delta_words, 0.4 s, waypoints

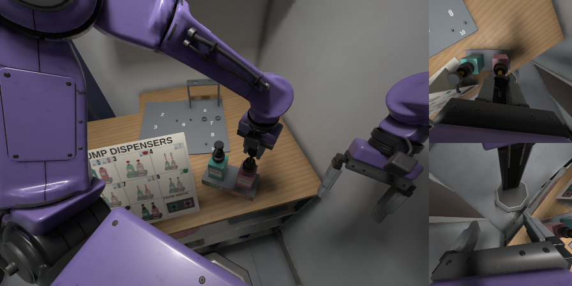R 274 387 135, -22 88 -42, -89 0 46, 94. L 111 458 306, 3 100 4, 85 0 -52, 28. Base. Head 28 54. Camera 699, 0 81 59, 100 0 0

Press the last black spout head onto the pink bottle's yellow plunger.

L right 1 down 27 tipaway 1 close 10 B500500500
